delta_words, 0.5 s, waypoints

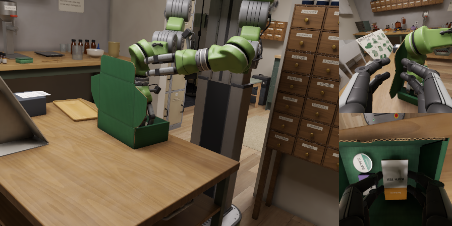R -79 367 1006, 0 100 1, 68 1 -73, 49, tips 18 -33 146, 18 32 146, -18 32 146, -18 -33 146. L -38 140 894, -87 27 41, 45 10 88, 24, tips 18 20 147, 18 -20 147, -18 -20 147, -18 20 147. Base. Camera 1277, 3 30 96, 100 -9 0

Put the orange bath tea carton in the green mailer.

R left 1 down 32 tipaway 0 close 15t500505499i500492499m500492499r500508499 L right 0 close 1t500500500i500500500m500500500r500500500 B500500500
